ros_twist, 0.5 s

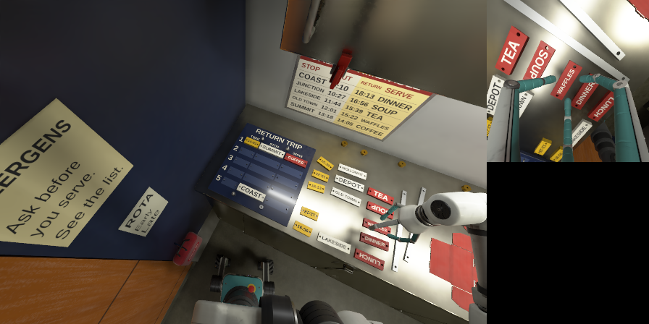R 385 -503 39, 0 0 -100, -95 30 0, 56, tips 0 -35 199, 30 17 199, -30 17 199. Base. Camera 213 -4 819, 45 5 -89, 10 -99 -1

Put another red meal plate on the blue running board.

twist: {linear: {x: -0.003, y: 0.004, z: -0.034}, angular: {x: 0.00, y: 0.00, z: 0.00}}
gripper: {position: 0.056}
thumb: {thumb_x: 0.000, thumb_y: 0.000, thumb_z: 0.000}
index: {index_x: 0.000, index_y: 0.000, index_z: 0.000}
middle: {middle_x: 0.000, middle_y: 0.000, middle_z: 0.000}
cmd_vel: {linear: {x: 0.000, y: 0.000}, angular: {z: 0.000}}
